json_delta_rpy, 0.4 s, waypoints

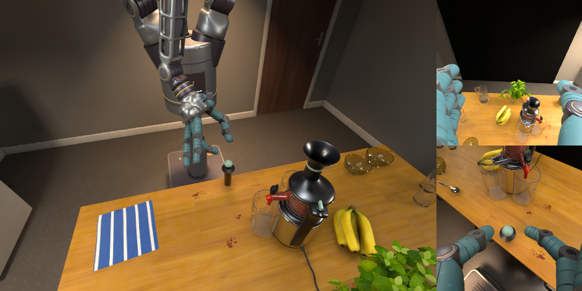R 634 42 248, 57 44 -69, 61 -79 0, 65, tips 0 -48 232, 37 162 209, 0 46 235, -37 165 206. L 646 454 818, 97 -1 -24, 0 -100 5, 202, tips 0 120 232, 37 -117 234, 0 -117 234, -37 -117 234. Camera 1251 -122 804, -72 18 -67, 25 97 -1

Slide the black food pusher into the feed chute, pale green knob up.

{"right": {"position": {"x": -8.1, "y": -4.8, "z": -19.1}, "rotation": {"roll": -0.1, "pitch": 0.4, "yaw": -0.2}, "grip": 0.33, "thumb": {"thumb_x": 0.0, "thumb_y": -0.2, "thumb_z": -0.1}, "index": {"index_x": 0.0, "index_y": 3.3, "index_z": -3.1}, "middle": {"middle_x": 0.0, "middle_y": 0.1, "middle_z": -0.1}, "ring": {"ring_x": 0.0, "ring_y": 0.5, "ring_z": 0.0}}, "left": {"position": {"x": 0.0, "y": 0.1, "z": -0.2}, "rotation": {"roll": 0.1, "pitch": -0.1, "yaw": 0.0}}}
